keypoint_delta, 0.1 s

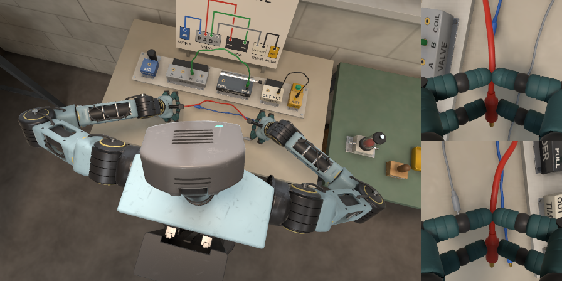R 190 1030 354, -20 89 42, 37 -33 87, 0, tips 19 -7 109, 19 8 109, -19 12 108, -19 -12 108. L -138 1030 436, 36 85 37, 1 40 -92, 0, tips 19 7 108, 19 -8 108, -19 -12 108, -19 12 108. Base. Camera 1136, 0 96 27, 100 0 0

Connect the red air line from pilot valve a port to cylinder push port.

R484503539459479514463480513t500507494i500488491m500490492r500510492 L489504529538475511532475511t500494494i500510491m500510492r500490493 B500500500
